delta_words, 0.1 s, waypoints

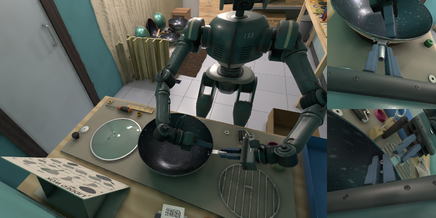R 127 652 428, 91 39 -11, 28 -81 -51, 8. L 180 643 384, -83 43 35, 39 0 92, 14. Base. Camera 748, -7 69 72, 100 10 0

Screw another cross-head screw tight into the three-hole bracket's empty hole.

R right 1 up 2 near 2 tipaway 30 cw 16 tipright 8 close 2 L right 0 tipaway 1 cw 1 close 14 B500501500
